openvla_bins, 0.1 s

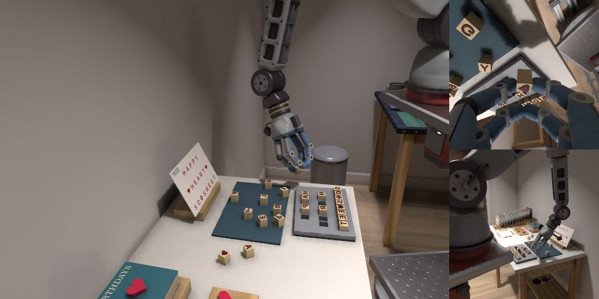R 213 44 887, 36 93 -3, 79 -29 55, 13, tips 18 -14 146, 18 15 146, -18 5 143, -18 -7 144. Base. Camera 491, -6 -91 -40

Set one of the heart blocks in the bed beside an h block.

132 129 126 126 98 114 0 128 128 128 128 128 128 128 128 128 128 128 128 128 128 128
